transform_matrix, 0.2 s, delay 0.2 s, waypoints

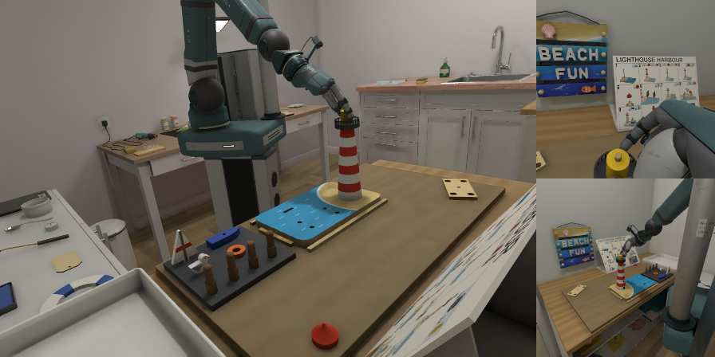R 244 472 1107, -26 51 -82, 89 46 0, 20, tips 11 24 123, 16 74 126, 7 44 66. Base. Camera 1002 603 1239, -86 -39 -34, -37 92 -12
matrix: -0.374 0.889 -0.264 0.244 0.727 0.458 0.512 0.472 0.576 0.000 -0.817 1.107; gripper: 0.020; thumb: 0.011 0.024 0.123; index: 0.016 0.074 0.126; middle: 0.007 0.044 0.066
base: 0.000 0.000 0.000

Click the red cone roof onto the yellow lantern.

matrix: -0.375 0.888 -0.266 0.253 0.729 0.460 0.506 0.469 0.572 -0.004 -0.820 1.131; gripper: 0.027; thumb: 0.015 0.016 0.125; index: 0.015 0.078 0.126; middle: 0.006 0.044 0.074
